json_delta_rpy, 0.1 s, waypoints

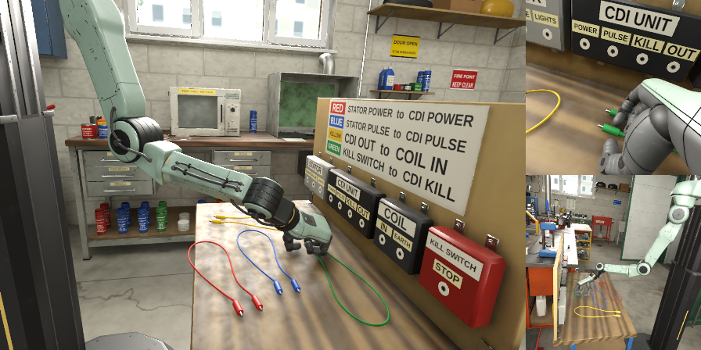R 609 -141 4, 10 42 -90, 99 -4 9, 13, tips 23 34 129, 23 79 131, 8 52 90, -13 48 79. Base. Camera 337 -809 395, 21 94 -26, 98 -20 4

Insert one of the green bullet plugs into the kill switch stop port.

{"arm": {"position": {"x": -13.9, "y": 0.2, "z": -5.3}, "rotation": {"roll": -0.2, "pitch": 2.6, "yaw": 0.0}, "thumb": {"thumb_x": 0.2, "thumb_y": -0.4, "thumb_z": -0.6}, "index": {"index_x": -0.1, "index_y": 0.1, "index_z": 0.1}, "middle": {"middle_x": 0.0, "middle_y": 0.1, "middle_z": 0.5}, "ring": {"ring_x": 0.0, "ring_y": 0.2, "ring_z": -0.9}}}
